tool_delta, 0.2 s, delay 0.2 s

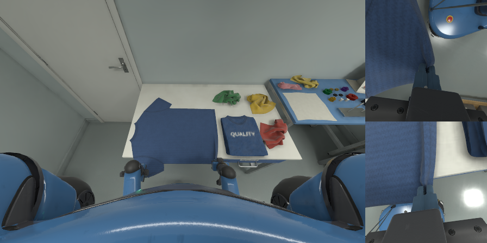R 228 855 221, 0 87 49, 100 0 -1, 4. L -247 857 133, 0 100 -1, -2 -1 -100, 4. Base. Head 0 57. Camera 1681, 0 84 54, 100 0 0

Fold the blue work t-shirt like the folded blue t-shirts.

R511500486499493500501 L500495468502500499501 B500500500 E501500
